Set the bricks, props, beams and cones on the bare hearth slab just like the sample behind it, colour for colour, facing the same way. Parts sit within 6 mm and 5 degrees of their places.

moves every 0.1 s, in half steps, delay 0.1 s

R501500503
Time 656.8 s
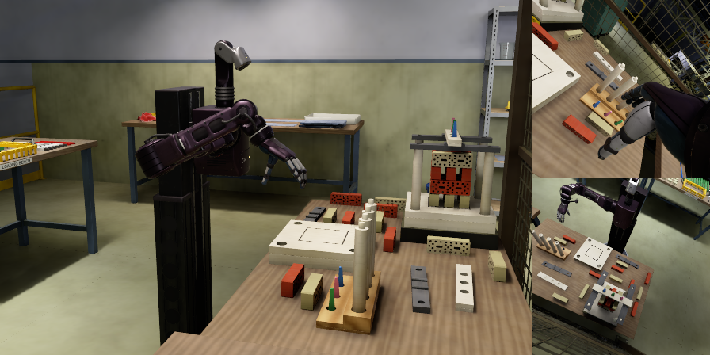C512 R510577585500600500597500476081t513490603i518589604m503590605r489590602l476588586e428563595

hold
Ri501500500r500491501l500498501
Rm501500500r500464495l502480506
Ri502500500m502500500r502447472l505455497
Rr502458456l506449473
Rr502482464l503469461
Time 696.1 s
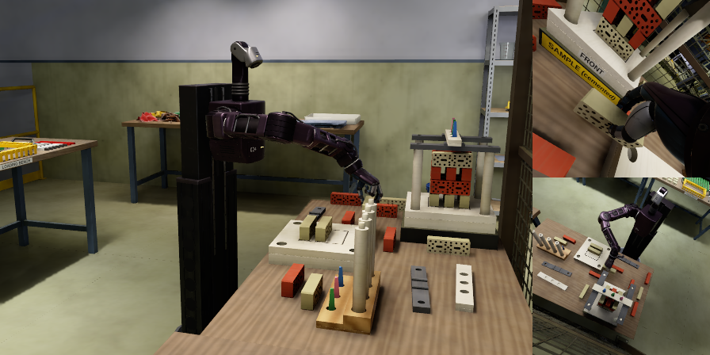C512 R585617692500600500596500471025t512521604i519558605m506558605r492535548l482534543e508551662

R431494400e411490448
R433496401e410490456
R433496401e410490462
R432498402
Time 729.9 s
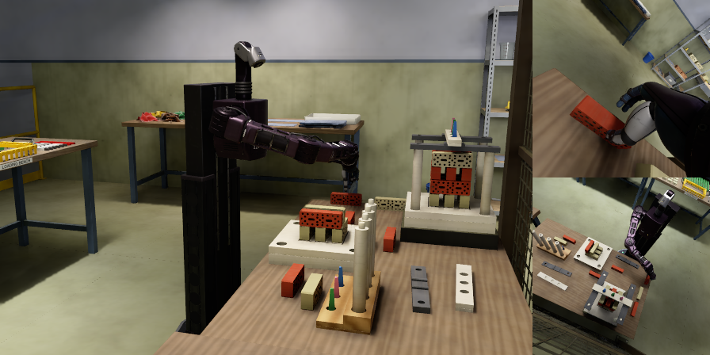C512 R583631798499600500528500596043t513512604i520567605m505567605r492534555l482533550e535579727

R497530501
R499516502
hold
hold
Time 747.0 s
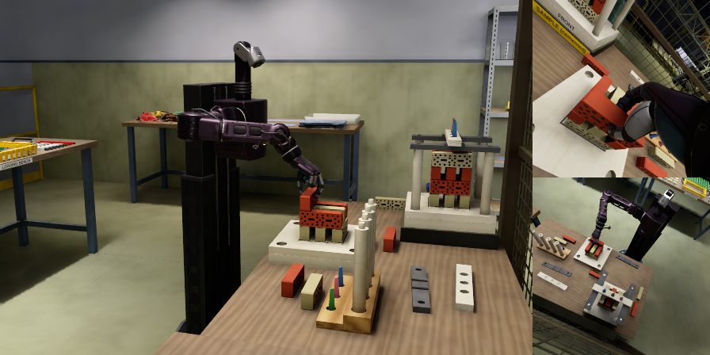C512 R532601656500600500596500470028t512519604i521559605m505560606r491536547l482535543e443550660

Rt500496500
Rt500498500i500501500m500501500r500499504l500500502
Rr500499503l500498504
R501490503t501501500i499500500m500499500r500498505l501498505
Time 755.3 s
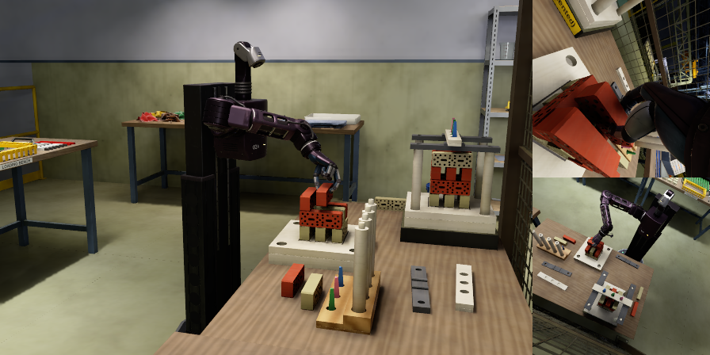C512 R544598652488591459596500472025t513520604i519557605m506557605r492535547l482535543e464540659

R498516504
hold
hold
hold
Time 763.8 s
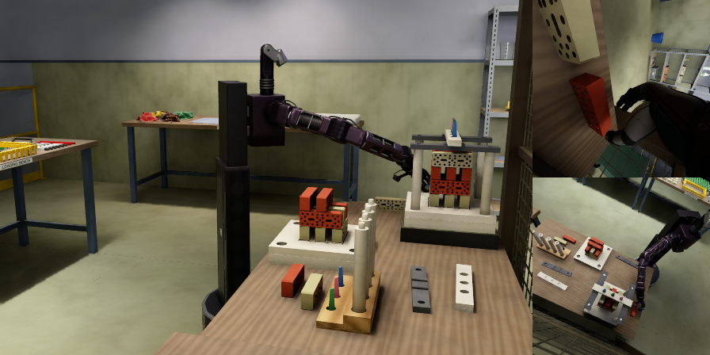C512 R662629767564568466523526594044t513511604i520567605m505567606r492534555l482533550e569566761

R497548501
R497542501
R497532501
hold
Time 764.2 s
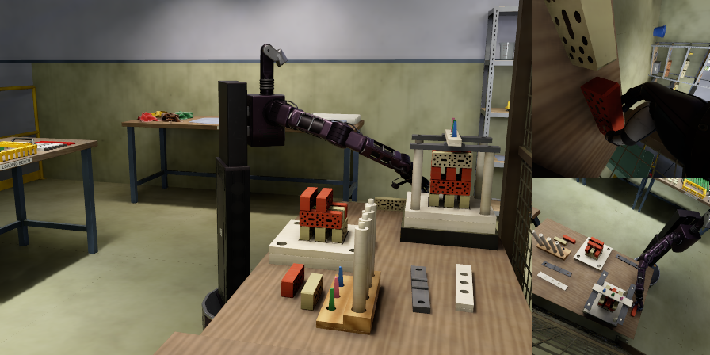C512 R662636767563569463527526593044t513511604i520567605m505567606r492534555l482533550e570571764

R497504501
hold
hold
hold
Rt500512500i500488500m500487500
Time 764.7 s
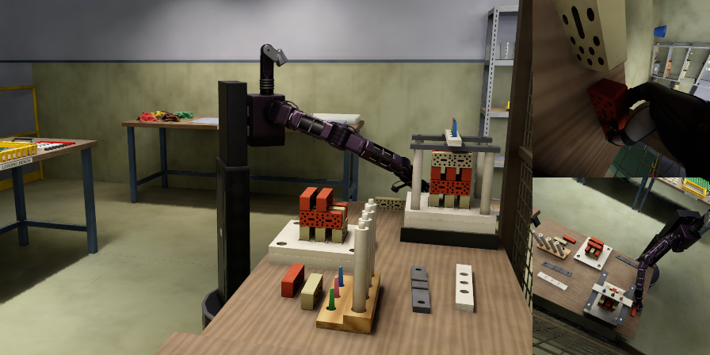C512 R661640767563568463527526593044t513511604i520567605m505567606r492534555l482533550e570573765

hold
Rt500512500i500488500m500488499
Rt500500499i499498499m500498499
Rt501511497i499494498m500495497r500500499l500500499
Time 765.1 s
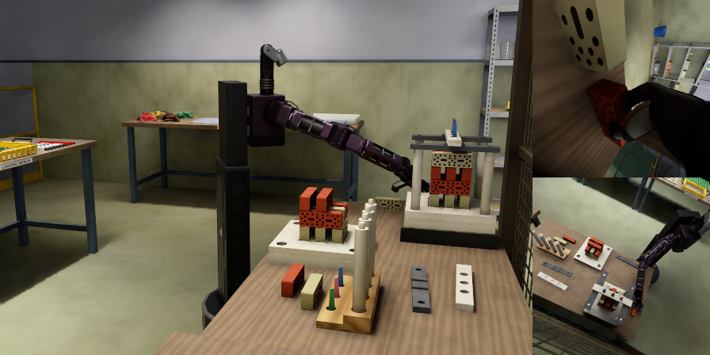C512 R662639767563568463527526593028t513517605i521559606m506557606r492534555l482533550e570573765

Rt502522494i498489497m499491496r500500497l500500498
Rt502528491i498486496m499488495l501500498
Rl501500498
R498486504i498485496m500487495r500500498l501500498
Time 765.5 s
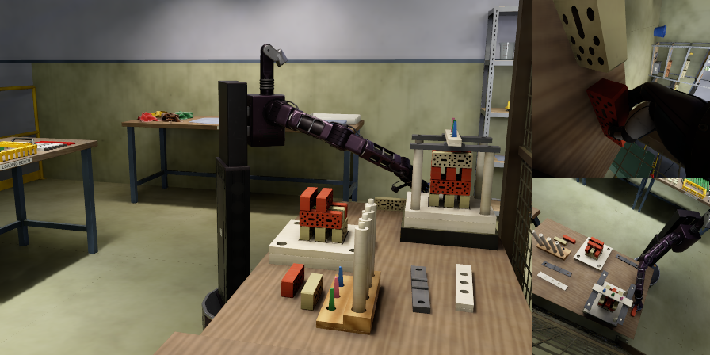C512 R662640767563568463527526593026t512519604i520559605m505557605r492534553l482533548e570573765

R497468503500502500500r500500498l500500498
R497444503502504501500r500500498l500500498
R494428504502506501500
R484418513503512503500r500500498l500500498e485428474
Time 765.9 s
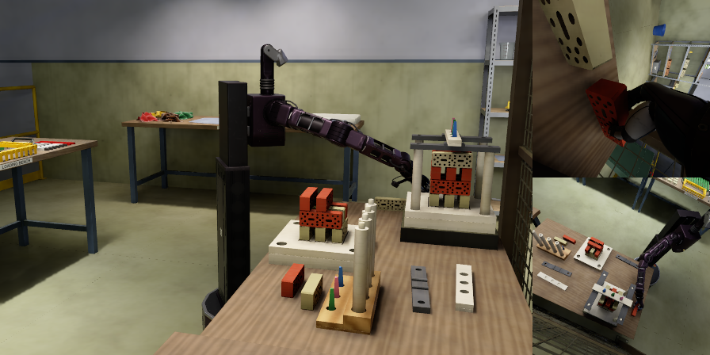C512 R661633767562569463528525593026t512520604i520559606m506557605r492534551l482533546e569569763

R469418522506522507500
R455422531509530510500e471428471
R445432538511534511500r499501499l500501499e464458468
R442438541511536511500e463478469
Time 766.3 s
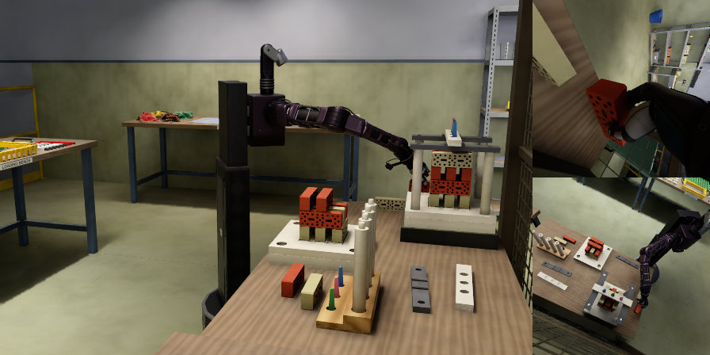C512 R655619771552573457540523589026t512520604i520559606m506557605r492533549l482533544e566555757

R442442541511538509500e465484475
R444442542511538509500r500501499l500501499
R444442542511538509500
R444444540512538507500
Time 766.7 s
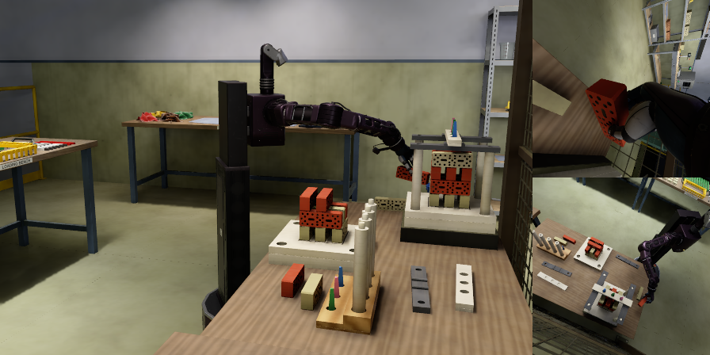C512 R644608778536580452559520578026t512520604i520559606m506557605r491535548l482535543e559551752

R445448538512536507500
R451454534510530506500
R461462527508524506500
R475474518507516503500m498486495r500501499
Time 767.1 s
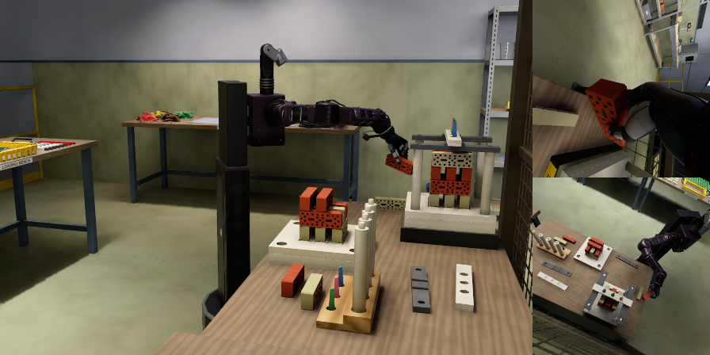C512 R634599785522585452574517565026t512520604i520559606m506557605r492535548l482535543e555549750

R487486510504508502500
hold
hold
hold
hold
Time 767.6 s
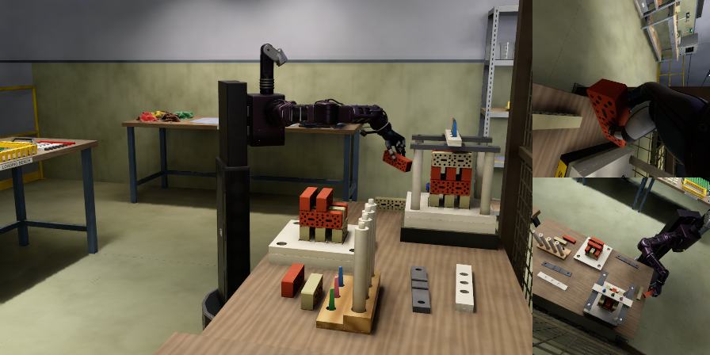C512 R631597786519586453578517561026t512520604i519559606m504556606r492536547l482535543e555549750

B500500499
B498496492
B494490480
B490484464
B487478451
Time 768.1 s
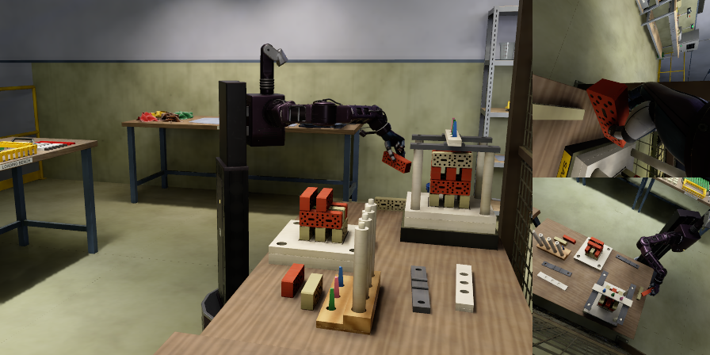C512 R629597779517586452580517558026t512520604i519559606m504556606r492536547l482535543e552549746

B483473439
B480469431
B478467426
B479466425
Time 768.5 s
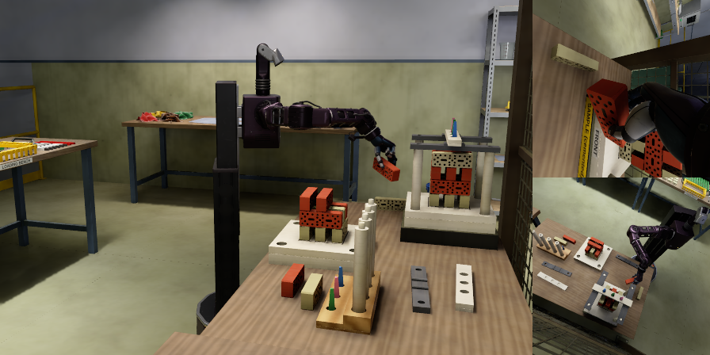C512 R608597741508586450589517543026t512520604i519559606m504556606r492536547l482535543e529549725

B479467425
B480470431
B482473439
B486478450
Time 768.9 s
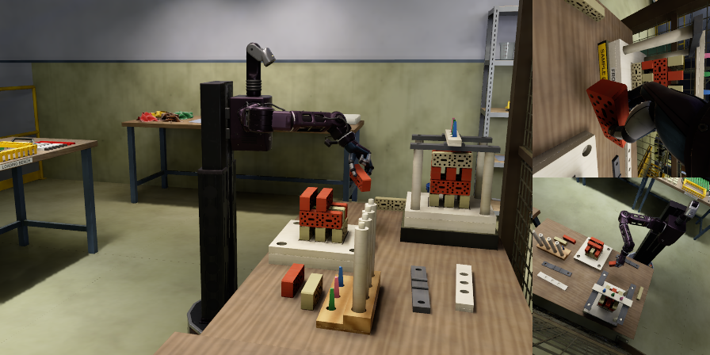C512 R577597703497586449596517523026t512520604i519559606m504556606r492536547l482535543e496549704

Rt501526491m500487495 B491484464
B495490478
hold
hold
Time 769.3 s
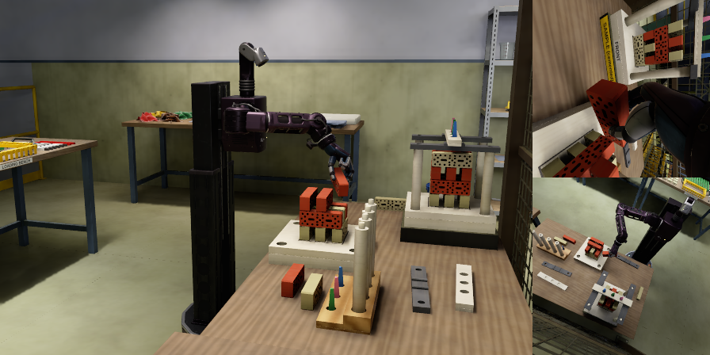C512 R560597689493586450598516514025t511520604i519559606m505557606r492536547l482535543e476549696

hold
hold
hold
hold
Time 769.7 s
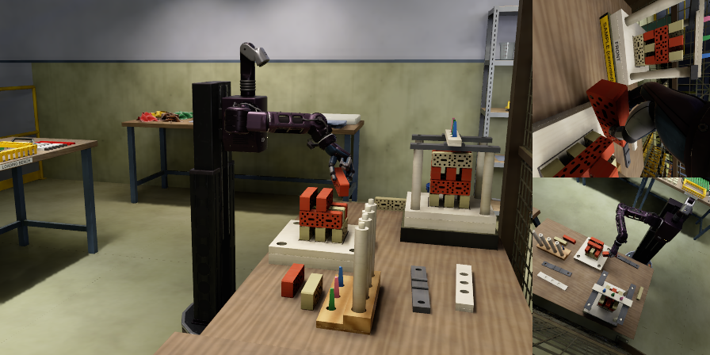C512 R561597690493586449598517514025t511520604i519559606m505557606r492536547l482535543e476549696

hold
hold
R502478501
R506460492497502501500
R519462465493508501500
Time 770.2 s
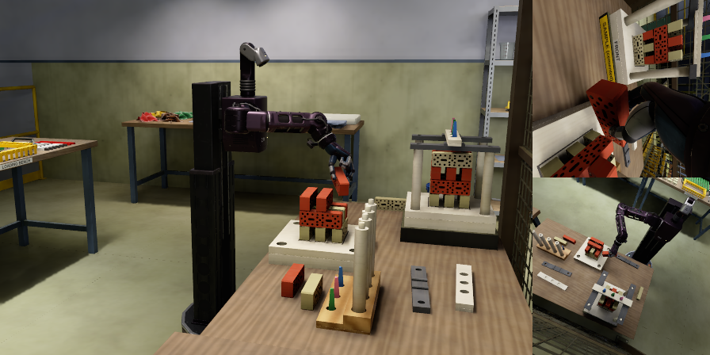C512 R561595689493586449598517514025t511520604i519559606m505557606r492536547l482535543e476549696

R532480438486514503500
R537504416483520504500
R532518407481522505500
R510520402480522507500
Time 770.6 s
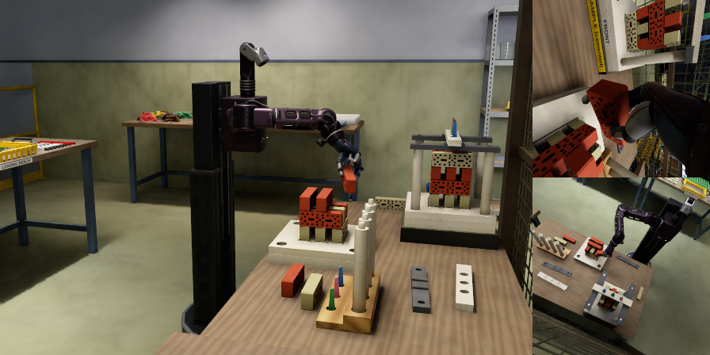C512 R566592676485581444598520503025t511520604i520559606m505557606r492536547l482535543e483546697

R484514402479522509500e524498504
R461506412481520509500
R448502422482518508500
R452498439487516505500
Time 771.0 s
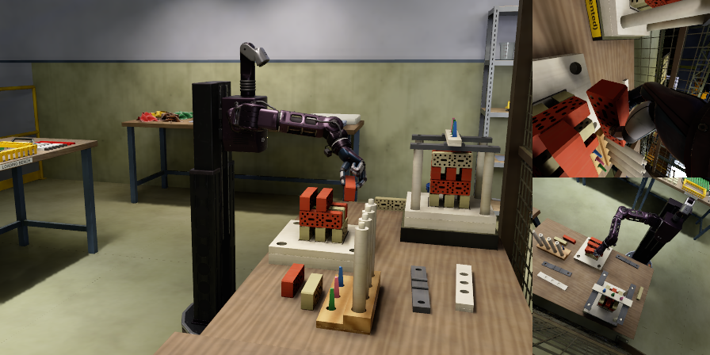C512 R563595657472573437596525487025t511520604i520559606m505557606r492536547l482535543e488546698

R464498457490512504500
R481498479
hold
Rt504526491m500486494
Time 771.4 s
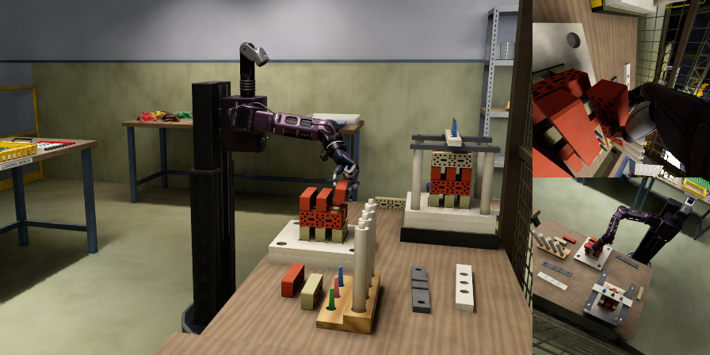C512 R557595649466568435594526479025t511520604i520559606m505557606r492536547l482535543e486548697

hold
hold
R498506504498504495500
R496516505498508490500
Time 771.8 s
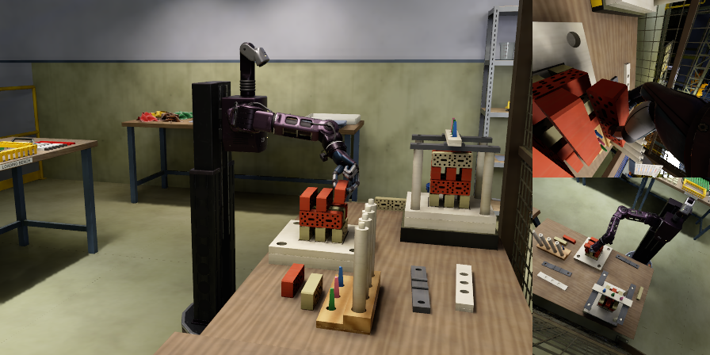C512 R557595649466568435594526479025t512520604i520559606m505557606r492536547l482535543e486548697

R496526505496508488500
R496526505498508490500
R497524503
R498518504
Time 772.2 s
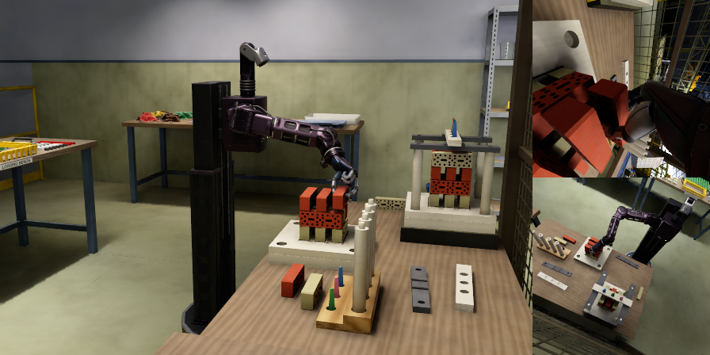C512 R556601650468569436594519473026t512520604i520559606m505557606r492536547l482535543e485550697

R498510504
hold
hold
hold
R499498502
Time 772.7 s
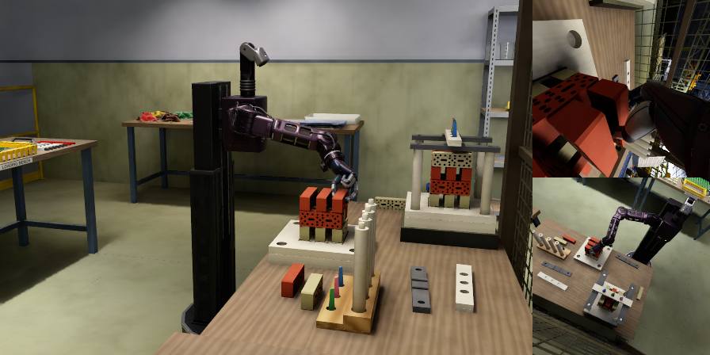C512 R556603650468569436594519473025t512520604i520559606m505557606r492536547l482535543e485551697

R499500502t501514496i500492498m500493497
Rt499500500i500500501m500499500
Rt500498500i500502500m500502500
Rt500496500i499504500m500504500
Rt501496500i500505499m500506499r500500501l500500501
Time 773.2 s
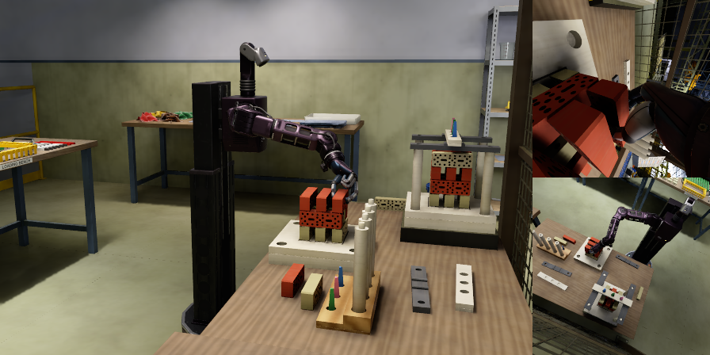C512 R556603650468569436594519473029t511518604i520560606m505558606r492536547l482535543e485551697

Rt501497500i500503499r500498505l501498502
Ri500500499m500502499r500499504l500498504
Rt502499500i500499500r500498503l500499503
R499488502m500499500r500500504
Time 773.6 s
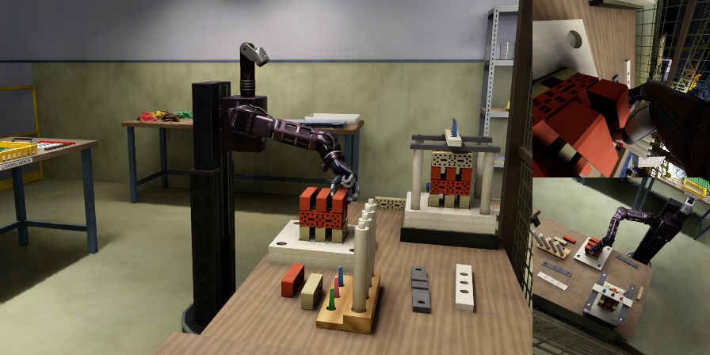C512 R556603650467569436594519473036t512515604i520564605m505563605r492534550l482533545e485551697

R498470504l500500501
R502450510500498500500l500500501
R508434518501494498500t500501500r500500502l500500501
R519438543503488497500l501500501
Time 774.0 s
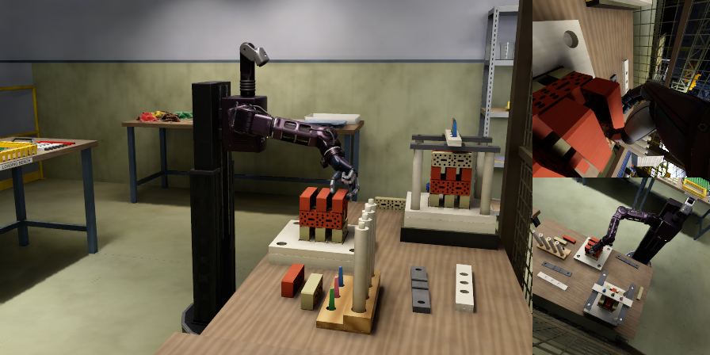C512 R556598650468569436594519473036t513515604i520563605m505563605r492534554l482533547e484550697

R535460573504476495500t499501500l501500501e496486500
R549482601506468496500l500500501e499486502
R554496609507464494500l500500502
R556504610509464495500
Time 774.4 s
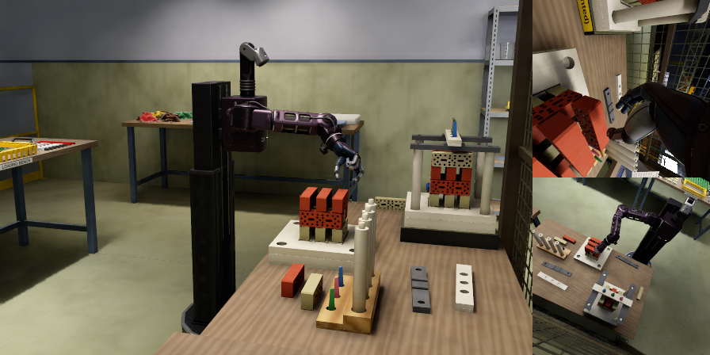C512 R561590659476571434597517484035t513516604i520563605m505562605r492534556l482533548e483547697

R554512609509464495500
R554516609510462498500
R554522609510462498500e532494507
R553528607510464498500
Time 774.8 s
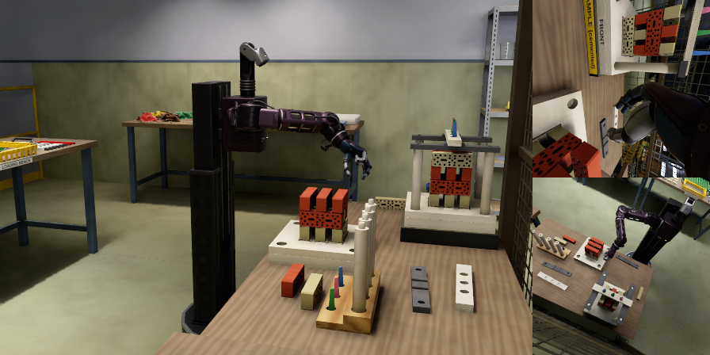C512 R574592683497576435598514512034t512516604i520563605m505562605r492534556l482533550e487546697

R551532606510464498500
R551536606510464498500
R552536604510464498500
R553538602509464499500
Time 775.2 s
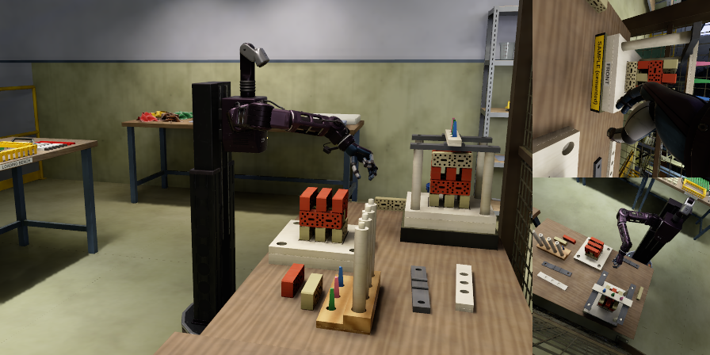C512 R585598704513580441593512536034t512516604i520563605m505562605r492534556l482533550e496546699

R553538602511464500500e564504524
R553538602511464500500
R552536604511464500500
R552538604508464501500
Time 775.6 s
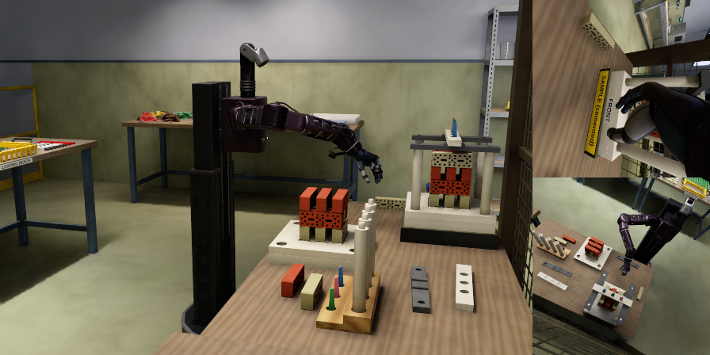C512 R595606723526583451581509557034t512516604i520563605m505562605r492534556l482533550e508548704

R553538602508464501500
R553538602510464502500
R553536602510464502500e572512556
R553536602509464504500e570522562
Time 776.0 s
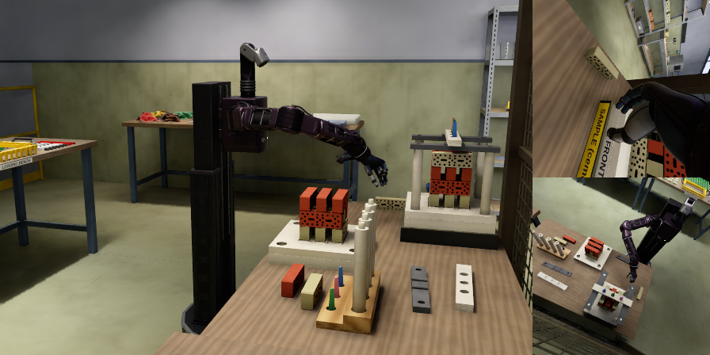C512 R606614744535586463565506576034t512516604i520563605m505562605r492534556l482533550e522551712

R553538602507464503500e569536568
R551538601507464503500e560558568
R551534597507466503500
R544532586507470505500
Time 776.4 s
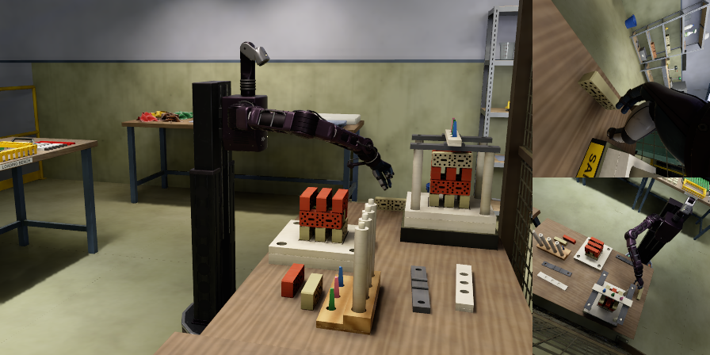C512 R617621764540589477545503589034t512516604i520563605m505562605r492534556l482533550e535557725

R535522567506476502500
R521514543502484501500
R509506521500492500500
hold
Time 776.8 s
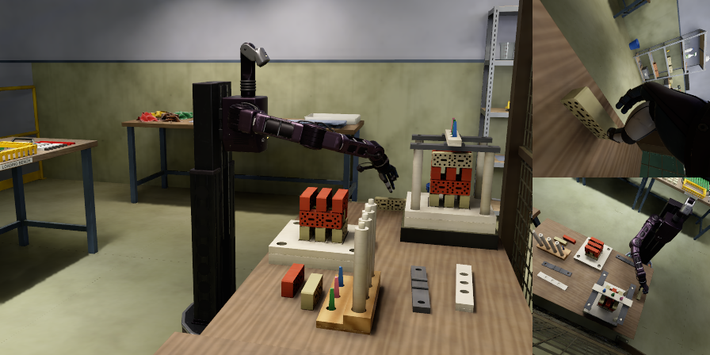C512 R624626777540591488529500596034t512516604i520563605m505562605r492534556l482533550e542568738

hold
hold
hold
R497514501t500495500i500505500m500505500
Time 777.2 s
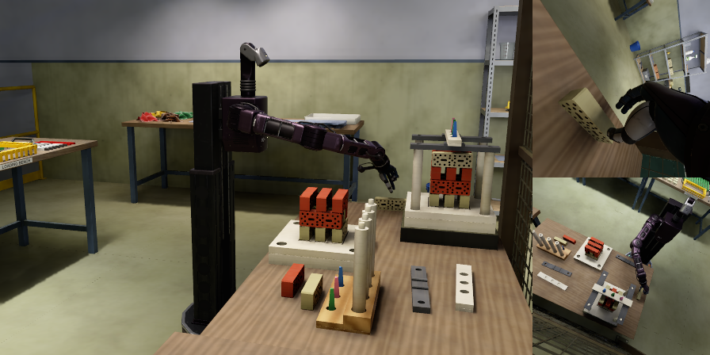C512 R624627778540591488528500596034t512516604i520563605m505562605r492534556l482533550e542569739

R497530501
R497544501500498500500
R499546502i500501500
R497540501
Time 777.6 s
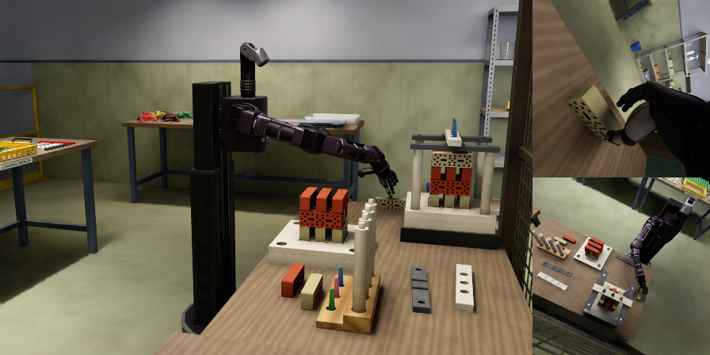C512 R624633778540591488528500596044t512511604i520568605m505567605r492534556l482533550e542573740

R499528502
R499514502
hold
hold
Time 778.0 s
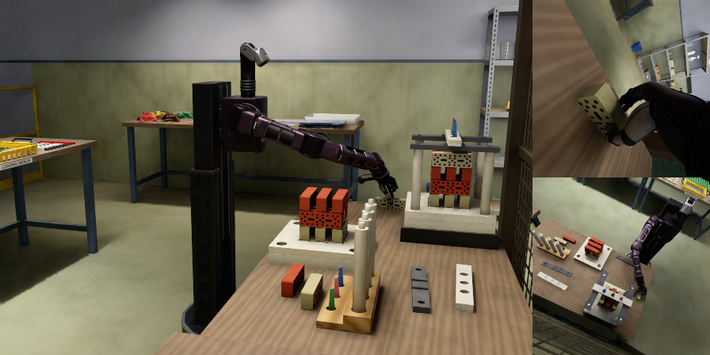C512 R624638778540591488528500596044t512511604i520568605m505567605r492534556l482533550e542577743

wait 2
Rt500506500i500494500m500494500
Rt500512500i500488500m500488500
Rt500512500i500488500m500488500
Rt500505500i500497500m500496500
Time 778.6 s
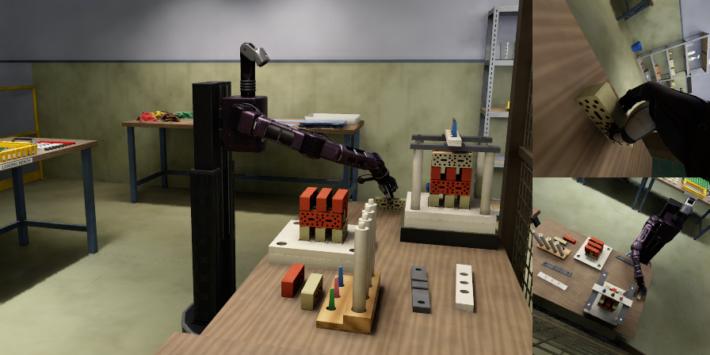C512 R624638778540591488528500596029t512518604i520559606m506559605r492534556l482533550e542577742

Rt501506499i500498499m500498499r500500499l500500499
Rt502517495i499493498m499494497r500500497l500500498
Rt503525491i498488496m499489495
Rl501500498
R498494504t502525491i499485496m500486495r500500498l501501498
